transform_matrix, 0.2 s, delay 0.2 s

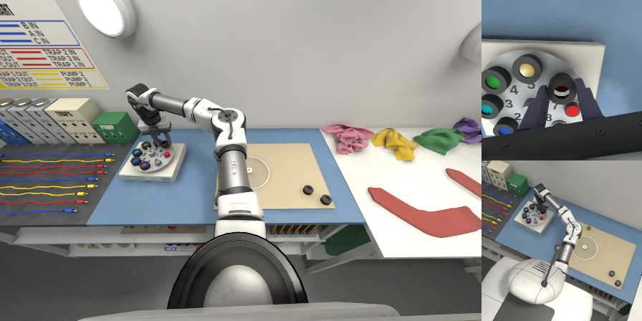R 788 325 95, 0 -1 -100, 17 -98 1, 37. Base. Head -2 50. Camera 247 -3 600, 64 -2 -76, -3 -100 0
matrix: 0.985 0.175 0.004 0.788 0.175 -0.985 -0.009 0.325 0.003 0.009 -1.000 0.095; gripper: 0.037
base: 0.000 0.000 0.000
head: -0.033 0.870

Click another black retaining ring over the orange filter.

matrix: 0.985 0.175 0.004 0.789 0.175 -0.984 -0.009 0.324 0.002 0.009 -1.000 0.081; gripper: 0.023
head: -0.032 0.869
